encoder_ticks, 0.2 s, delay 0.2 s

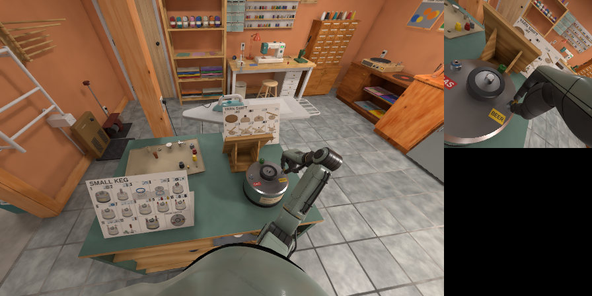R joints 21 31 98 32 -101 -41, 675 -104 178, 4 3 -100, 83 55 5, 1, tips 20 42 149, 22 70 150, 8 53 78, -13 51 69. Torso joints 634. Base. Head 21 45. Camera 106 29 817, 66 25 -71, 36 -93 0
2292,2397,3164,2414,897,1587,1,20,42,149,22,70,150,8,53,78,-13,51,69,634,0,0,2048,2288,2561

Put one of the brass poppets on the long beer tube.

2291,2397,3164,2413,897,1587,4,20,38,149,21,74,150,8,53,78,-13,51,69,634,0,0,2048,2288,2561
